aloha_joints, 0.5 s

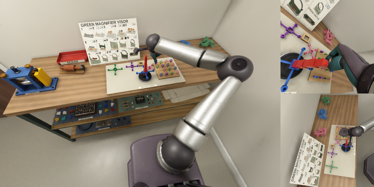R joints 48 59 85 92 -99 73 52, 633 -48 128, -3 -28 -96, 99 -13 1, 0, tips 15 40 124, 17 50 125, 7 44 68, -10 40 60, -21 40 54. Torso joints 628. Base. Camera 14 143 643, 57 -8 -82, -13 -99 0
[0.830, 1.032, 1.487, 1.609, -1.728, 1.271, 0.913, 0.00, 0.015, 0.040, 0.124, 0.017, 0.050, 0.125, 0.007, 0.044, 0.068, -0.010, 0.040, 0.060, -0.021, 0.040, 0.054, 0.628, 0.000, 0.000, 0.000]

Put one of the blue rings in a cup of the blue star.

[0.485, 0.985, 1.348, 1.376, -1.697, 1.573, 1.245, 0.00, 0.016, 0.049, 0.121, 0.019, 0.041, 0.122, 0.007, 0.045, 0.063, -0.010, 0.042, 0.056, -0.021, 0.041, 0.052, 0.627, 0.000, 0.000, 0.000]
